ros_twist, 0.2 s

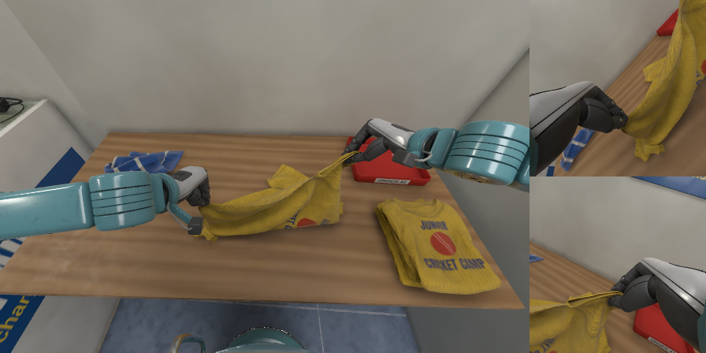R 478 -189 247, 21 42 -88, 97 0 23, 0, tips 15 39 125, 22 49 125, 4 46 125. L 409 142 166, 9 -3 -100, -98 19 -10, 0, tips 14 -45 124, 22 -48 125, 4 -45 124. Base. Head 0 50. Camera 137 0 580, 64 0 -77, 0 -100 0

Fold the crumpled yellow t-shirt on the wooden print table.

right_twist: {linear: {x: 0.028, y: 0.022, z: 0.130}, angular: {x: 0.00, y: -0.08, z: 0.00}}
right_gripper: {position: 0.000}
right_thumb: {thumb_x: 0.000, thumb_y: 0.000, thumb_z: 0.000}
right_index: {index_x: 0.000, index_y: 0.000, index_z: 0.000}
right_middle: {middle_x: 0.000, middle_y: 0.000, middle_z: 0.000}
left_twist: {linear: {x: 0.067, y: 0.033, z: 0.130}, angular: {x: -0.01, y: -0.11, z: -0.05}}
left_gripper: {position: 0.000}
left_thumb: {thumb_x: 0.000, thumb_y: 0.000, thumb_z: 0.000}
left_index: {index_x: 0.000, index_y: 0.000, index_z: 0.000}
left_middle: {middle_x: 0.000, middle_y: 0.000, middle_z: 0.000}
cmd_vel: {linear: {x: 0.000, y: 0.000}, angular: {z: 0.00}}
head: {pan: 0.00, tilt: 0.00}
